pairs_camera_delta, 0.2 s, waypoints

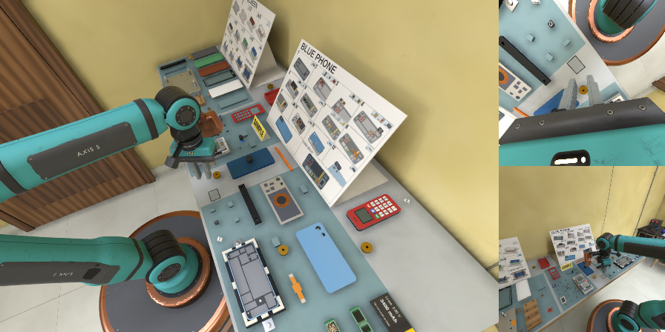R -133 24 728, 14 69 71, -98 1 18, 20. Camera 646, -15 -61 -77

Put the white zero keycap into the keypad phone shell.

position x=+17 y=+31 z=-27 rotation rx=+2.7 ry=+5.1 rz=+5.8
